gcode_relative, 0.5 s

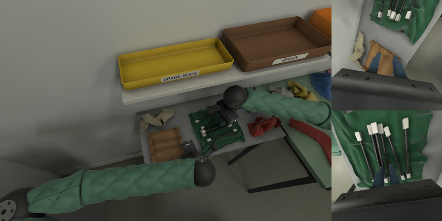R 717 -117 45, 0 0 -100, 98 21 0, 15. L 615 87 74, 62 -5 -79, -78 -21 -59, 34. Base. Camera 417 211 748, 52 -9 -85, -21 -98 -3

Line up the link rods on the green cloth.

T1 G91 G1 X25.5 Y17.4 Z2.4 A0.0 B-0.2 C8.6 S16.9
T2 G91 G1 X0.3 Y0.5 Z-0.2
